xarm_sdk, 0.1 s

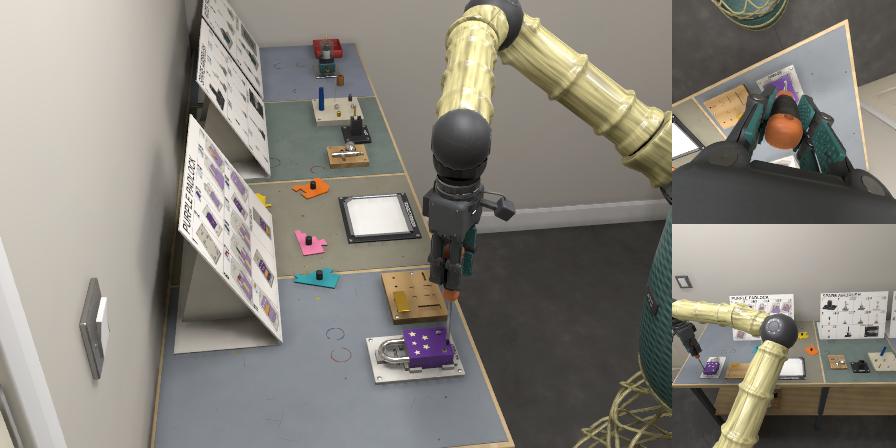R 577 129 207, -2 -1 -100, 48 88 -2, 31. Base. Camera 679 1081 930, 7 -83 -56, -100 -8 -1
arm.set_servo_cartesian([576.7, 129.2, 207.2, -179.1, -0.8, 151.5])
arm.set_gripper_position(232)
base.move(0.0, 0.0, 0.0)

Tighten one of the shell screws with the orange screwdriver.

arm.set_servo_cartesian([576.8, 129.1, 207.2, -179.5, -1.1, 178.5])
arm.set_gripper_position(159)
base.move(0.1, 0.0, 0.0)
